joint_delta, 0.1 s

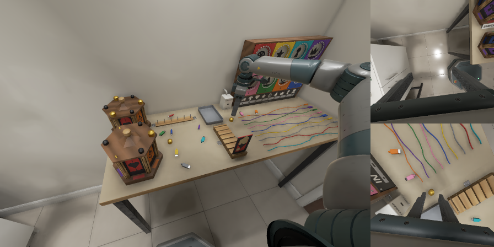R joints 105 57 -110 86 -81 84 -22, 638 -462 74, 0 0 -100, -75 66 0, 42. L joints -7 118 19 101 119 -94 18, 458 536 296, 0 0 -100, 0 -100 0, 128. Torso joints 595. Base. Head -16 42. Camera 135 -23 527, 71 -20 -67, -27 -96 0

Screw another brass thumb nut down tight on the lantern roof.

R493497499497498493501500 B500500500
